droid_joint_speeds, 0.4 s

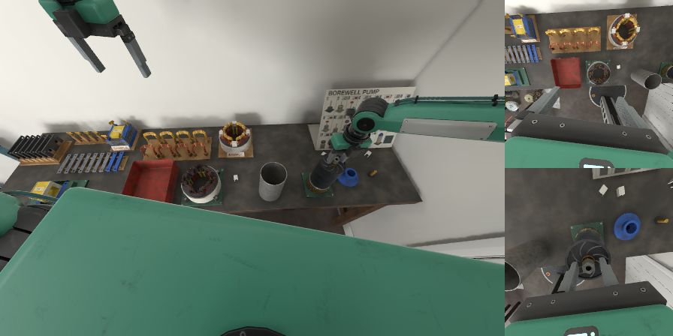R joints 102 47 -122 114 89 -67 -131, 512 -234 224, -1 -1 -100, 27 -96 0, 40. L joints -16 121 30 114 122 -88 36, 460 385 525, 0 0 -100, 0 -100 0, 110. Torso joints 753. Base. Camera 121 12 748, 49 9 -86, 18 -98 0

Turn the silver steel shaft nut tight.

[-0.02, 0.03, 0.03, 0.02, -0.03, -0.01, 0.74, 0.93, 0.00, 0.00, 0.00, 0.00, 0.00, 0.00, 0.00, 0.00, 0.000, 0.000, 0.000, 0.000]
